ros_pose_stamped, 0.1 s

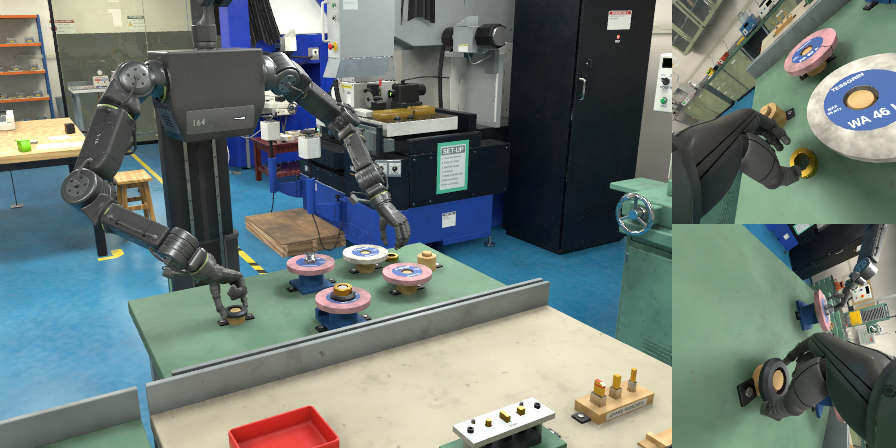R 455 -140 881, 38 14 -91, -37 93 -1, 38, tips 13 4 105, 13 72 106, 5 36 62, -8 34 55, -18 33 50. L 356 397 899, 0 0 -100, -98 -20 0, 30, tips 13 -18 104, 18 -61 105, 3 -60 105, -11 -61 102, -23 -62 92. Base. Camera 1716 -663 1498, -80 52 -30, 55 84 -2
right_pose: {position: {x: 0.4555, y: -0.1399, z: 0.8814}, orientation: {x: -0.182, y: 0.961, z: 0.035, w: 0.206}}
right_gripper: {position: 0.0376}
right_thumb: {thumb_x: 0.0127, thumb_y: 0.0040, thumb_z: 0.1047}
right_index: {index_x: 0.0125, index_y: 0.0722, index_z: 0.1056}
right_middle: {middle_x: 0.0050, middle_y: 0.0363, middle_z: 0.0621}
right_ring: {ring_x: -0.0083, ring_y: 0.0340, ring_z: 0.0554}
right_little: {little_x: -0.0178, little_y: 0.0329, little_z: 0.0497}
left_pose: {position: {x: 0.3557, y: 0.3973, z: 0.8991}, orientation: {x: 0.775, y: -0.632, z: 0.001, w: 0.001}}
left_gripper: {position: 0.0301}
left_thumb: {thumb_x: 0.0128, thumb_y: -0.0179, thumb_z: 0.1038}
left_index: {index_x: 0.0181, index_y: -0.0609, index_z: 0.1051}
left_middle: {middle_x: 0.0033, middle_y: -0.0604, middle_z: 0.1048}
left_ring: {ring_x: -0.0106, ring_y: -0.0610, ring_z: 0.1020}
left_little: {little_x: -0.0230, little_y: -0.0624, little_z: 0.0919}
base: {forward: 0.0000, left: 0.0000, turn_left: 0.000}

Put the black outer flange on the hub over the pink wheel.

right_gripper: {position: 0.0205}
right_thumb: {thumb_x: 0.0132, thumb_y: 0.0161, thumb_z: 0.1047}
right_index: {index_x: 0.0135, index_y: 0.0626, index_z: 0.1056}
right_middle: {middle_x: 0.0050, middle_y: 0.0363, middle_z: 0.0591}
right_ring: {ring_x: -0.0083, ring_y: 0.0340, ring_z: 0.0524}
right_little: {little_x: -0.0178, little_y: 0.0329, little_z: 0.0483}
left_pose: {position: {x: 0.3559, y: 0.3972, z: 0.8990}, orientation: {x: 0.775, y: -0.632, z: 0.001, w: 0.001}}
left_gripper: {position: 0.0305}
left_thumb: {thumb_x: 0.0129, thumb_y: -0.0182, thumb_z: 0.1036}
left_index: {index_x: 0.0181, index_y: -0.0614, index_z: 0.1051}
left_middle: {middle_x: 0.0033, middle_y: -0.0613, middle_z: 0.1047}
left_little: {little_x: -0.0233, little_y: -0.0621, little_z: 0.0920}
base: {forward: 0.0001, left: 0.0000, turn_left: 0.000}
